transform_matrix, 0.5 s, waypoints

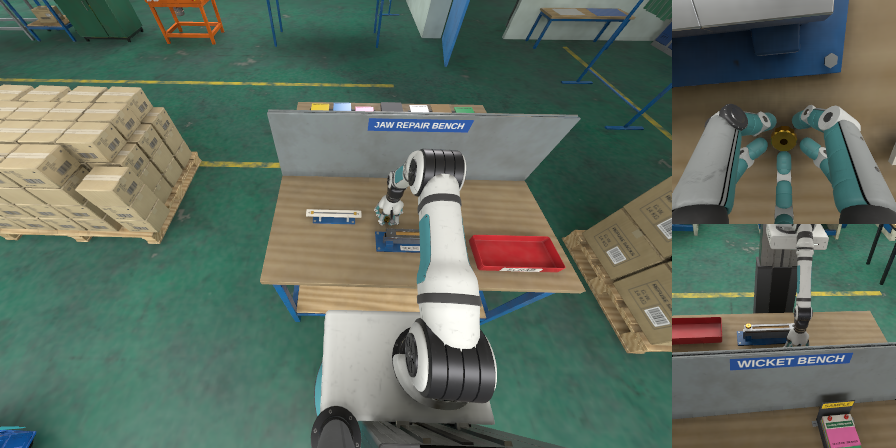R 679 -34 16, 0 0 -100, 86 51 0, 40, tips 0 -28 146, 27 -9 146, 16 22 146, -16 23 146, -27 -9 146. Base. Camera 15 189 944, 56 1 -83, 3 -100 0
matrix: -0.511 0.859 0.005 0.679 0.859 0.511 -0.004 -0.034 -0.005 0.002 -1.000 0.016; gripper: 0.040; thumb: 0.000 -0.028 0.146; index: 0.027 -0.009 0.146; middle: 0.016 0.022 0.146; ring: -0.016 0.023 0.146; little: -0.027 -0.009 0.146
base: 0.000 0.000 0.000

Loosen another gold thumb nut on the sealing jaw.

matrix: -0.430 0.903 -0.003 0.679 0.903 0.430 0.002 -0.034 0.003 -0.002 -1.000 0.047; gripper: 0.041; thumb: 0.000 -0.029 0.146; index: 0.028 -0.009 0.146; middle: 0.017 0.023 0.146; ring: -0.017 0.023 0.146; little: -0.028 -0.009 0.146
